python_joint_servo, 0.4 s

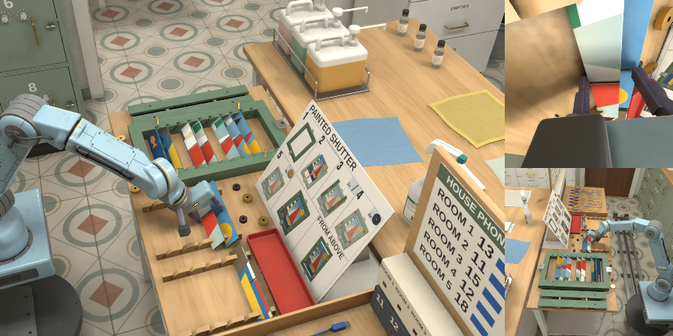R joints 39 28 5 90 10 44 -149, 586 -306 857, 49 -2 -87, 87 -2 49, 57. Torso joints 290. Base. Camera 329 -1312 1968, 28 69 -67, 93 -36 2
arm.servo_j([0.674, 0.486, 0.091, 1.578, 0.168, 0.775, -2.598])
arm.gripper.move(0.057)
torso.move(0.290)
base.move(0.000, 0.000, 0.000)

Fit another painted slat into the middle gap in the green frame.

arm.servo_j([0.748, 0.479, 0.176, 1.631, 0.307, 0.642, -2.672])
